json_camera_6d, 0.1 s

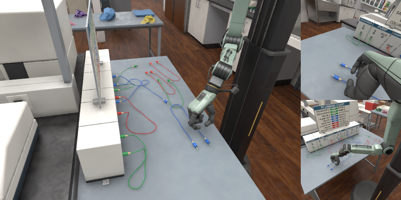R 233 124 913, 17 91 38, -94 26 -21, 8, tips 22 37 128, 24 77 130, 8 52 90, -13 49 80. Base. Camera 680, 0 -81 -58
{"arm": {"position": [0.233, 0.124, 0.913], "rotation": [0.291, 0.318, -0.902, -0.942, 0.261, -0.212], "gripper": 0.008, "thumb": [0.022, 0.037, 0.128], "index": [0.024, 0.077, 0.130], "middle": [0.008, 0.052, 0.090], "ring": [-0.013, 0.049, 0.080]}, "base": [0.000, 0.000, 0.000]}

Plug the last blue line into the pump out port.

{"arm": {"position": [0.234, 0.133, 0.919], "rotation": [0.296, 0.308, -0.904, -0.938, 0.272, -0.215], "gripper": 0.009, "thumb": [0.023, 0.036, 0.128], "index": [0.024, 0.077, 0.130], "middle": [0.008, 0.052, 0.090], "ring": [-0.013, 0.049, 0.080]}, "base": [0.000, 0.000, 0.000]}
